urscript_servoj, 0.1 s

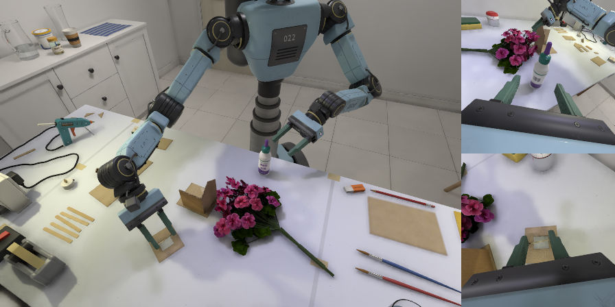R joints 29 48 7 56 -110 74 -56, 527 -583 35, 60 28 -75, 41 -91 -1, 41. L joints 44 17 -66 105 -123 43 -9, 388 -151 97, 16 -88 -44, -98 -18 1, 70. Torso joints 208. Camera 857 -498 616, -67 23 -70, 35 93 -3
servoj([0.5132, 0.8353, 0.1160, 0.9735, -1.9221, 1.2860, -0.9694]) # right
rq_move(159) # right
servoj([0.7639, 0.2887, -1.1485, 1.8379, -2.1431, 0.7428, -0.1626]) # left
rq_move(93) # left
set_torso([0.208])

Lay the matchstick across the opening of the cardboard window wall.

servoj([0.5122, 0.8307, 0.1142, 0.9620, -1.9216, 1.2769, -0.9796]) # right
rq_move(168) # right
